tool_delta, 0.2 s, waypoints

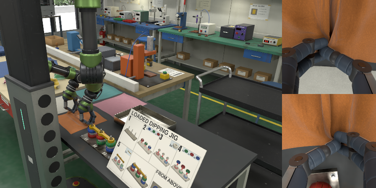R -308 793 1333, 0 100 0, 77 0 64, 0, tips 0 9 140, 12 16 146, -12 19 145. L -441 793 1491, 0 100 0, -77 0 -64, 0, tips 0 -6 140, 12 -10 144, -12 -10 144. Base. Camera 814, 1 41 91, 100 -2 0

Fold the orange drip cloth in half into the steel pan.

R499500491t500510494i500486494m500489496 L500500491t500489493i500511496m500512495 B500500500
